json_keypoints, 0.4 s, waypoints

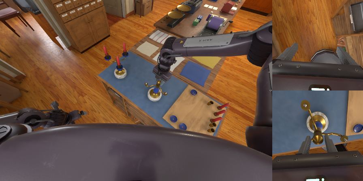R 516 -122 970, -1 -1 -100, -67 -75 1, 39. L 233 394 922, 25 18 -95, 58 -82 0, 110. Base. Camera 120 8 1540, 48 4 -88, 8 -100 0
{"right": {"points": [516.6, -121.0, 1090.2, 535.2, -99.8, 969.9, 495.9, -143.7, 970.5]}, "left": {"points": [202.8, 372.5, 1036.3, 270.2, 341.0, 921.8, 195.4, 447.4, 922.5]}, "base": [0.0, 0.0, 0.000]}

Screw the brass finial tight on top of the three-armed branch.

{"right": {"points": [515.8, -121.1, 1089.9, 510.9, -92.9, 969.7, 520.5, -151.1, 970.1]}, "left": {"points": [202.9, 372.0, 1036.3, 270.2, 340.7, 921.8, 195.5, 447.1, 922.5]}, "base": [0.0, 0.0, 0.001]}
